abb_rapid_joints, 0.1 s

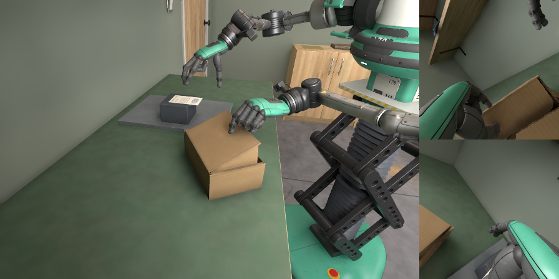R joints 62 62 -61 115 42 -62 52, 546 -213 190, 17 3 -98, 98 7 18, 96, tips 15 -12 123, 24 106 124, 6 106 125, -10 40 66, -21 39 59. L joints 59 29 -90 112 -19 -87 93, 507 10 118, 59 3 -81, -81 -5 -59, 19, tips 15 -23 124, 15 -71 126, 6 -44 72, -10 -41 64, -22 -39 58. Torso joints 293. Base. Camera 747 515 425, -26 -82 -51, -96 29 2
T_ROB_R: MoveAbsJ [61.5,62.4,-61.1,115.4,41.8,-62.2,51.9], vmax, fine, tool0;
T_ROB_R: g_MoveTo 96.0;
T_ROB_R: Set_thumb [14.8,-11.9,122.8];
T_ROB_R: Set_index [23.7,106.2,124.0];
T_ROB_R: Set_middle [6.1,106.1,125.3];
T_ROB_R: Set_ring [-9.7,40.3,65.7];
T_ROB_R: Set_little [-21.3,39.3,59.4];
T_ROB_L: MoveAbsJ [58.5,28.6,-90.0,111.6,-18.8,-86.6,93.5], vmax, fine, tool0;
T_ROB_L: g_MoveTo 19.1;
T_ROB_L: Set_thumb [14.9,-23.2,124.2];
T_ROB_L: Set_index [15.2,-70.9,125.7];
T_ROB_L: Set_middle [6.2,-43.5,71.8];
T_ROB_L: Set_ring [-9.9,-40.6,63.9];
T_ROB_L: Set_little [-21.6,-39.1,58.1];
Set_torso [292.7];
Set_base [0.0,0.0,0.0];

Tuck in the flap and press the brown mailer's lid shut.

T_ROB_R: MoveAbsJ [61.5,62.3,-61.2,115.3,41.9,-62.1,51.8], vmax, fine, tool0;
T_ROB_R: g_MoveTo 95.4;
T_ROB_R: Set_thumb [14.9,-12.1,122.8];
T_ROB_R: Set_index [23.6,106.0,124.1];
T_ROB_R: Set_middle [5.9,105.9,125.1];
T_ROB_R: Set_ring [-9.8,40.4,66.2];
T_ROB_R: Set_little [-21.2,39.3,59.8];
T_ROB_L: MoveAbsJ [58.5,28.5,-90.0,111.2,-18.7,-86.4,93.5], vmax, fine, tool0;
T_ROB_L: g_MoveTo 17.7;
T_ROB_L: Set_thumb [15.0,-23.5,123.4];
T_ROB_L: Set_index [15.3,-69.3,125.5];
T_ROB_L: Set_middle [6.2,-43.7,71.8];
T_ROB_L: Set_ring [-9.9,-39.9,64.6];
T_ROB_L: Set_little [-21.5,-39.3,58.2];
